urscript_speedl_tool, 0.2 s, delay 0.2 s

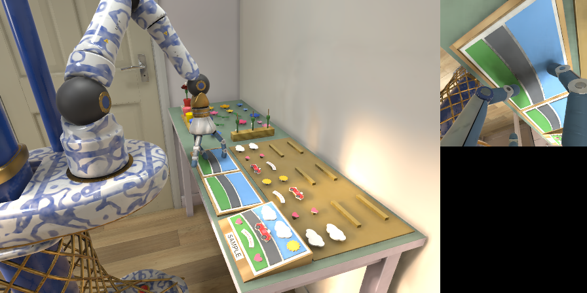R -65 450 831, 5 99 -16, 72 -14 -68, 105, tips 0 3 140, 58 33 147, -97 56 127. Base. Camera 470, -1 44 90, 100 3 0

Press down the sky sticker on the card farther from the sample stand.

speedl(in_tool([0.022, -0.047, -0.038, 0.00, 0.00, 0.00]), a=5)
rq_move(66)
set_thumb([0.000, 0.000, 0.000])
set_index([0.005, 0.001, -0.002])
set_middle([0.000, 0.000, 0.000])
set_base([0.000, 0.000, 0.00])
